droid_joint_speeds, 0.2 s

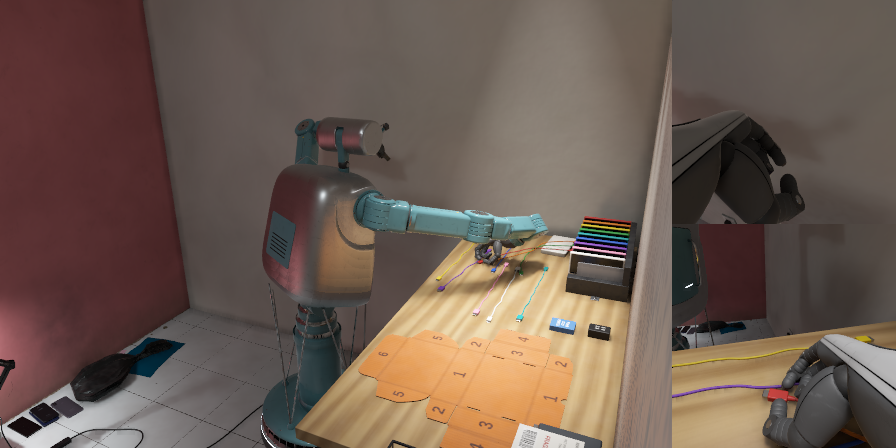R joints 93 32 -90 40 -46 100 116, 537 -246 0, -61 6 -79, 11 99 0, 6, tips 18 32 106, 18 63 108, 6 43 74. L joints 151 57 -102 135 -104 105 -29, 505 271 283, 58 -21 -79, -34 -94 0, 5, tips 18 -32 106, 18 -62 108, 6 -43 74. Torso joints 154. Base. Camera -746 -1542 804, 45 83 -34, 87 -49 -5

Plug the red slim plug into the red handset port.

[0.12, -0.19, 0.01, -0.40, 0.00, 0.23, -0.06, 0.88, -0.002, -0.007, 0.000, -0.002, 0.006, 0.000, 0.000, 0.000, 0.000, 0.00, 0.00, 0.00, 0.00, 0.00, 0.00, 0.00, 0.94, 0.000, 0.000, 0.000, 0.000, 0.000, 0.000, 0.000, 0.000, 0.000, 0.000, 0.000, 0.000, 0.00]
